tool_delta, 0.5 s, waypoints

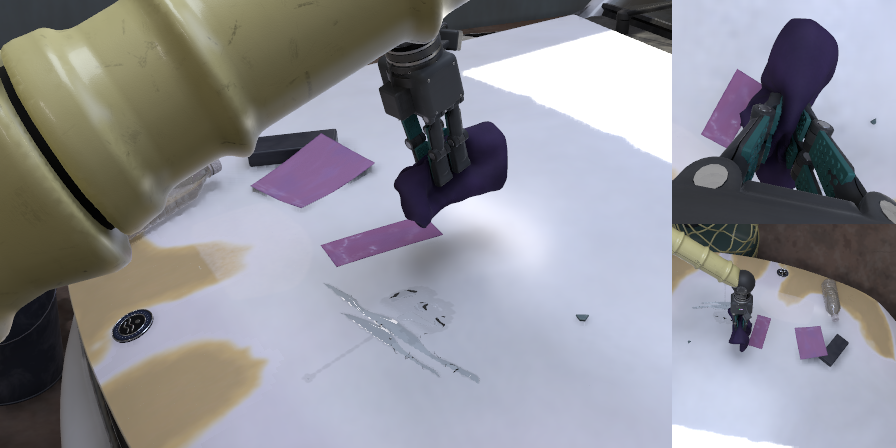R 126 454 1044, 27 94 21, 60 1 -80, 16. Camera 1437, 0 46 89, 100 0 0

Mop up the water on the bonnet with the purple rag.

R413546525499499500492
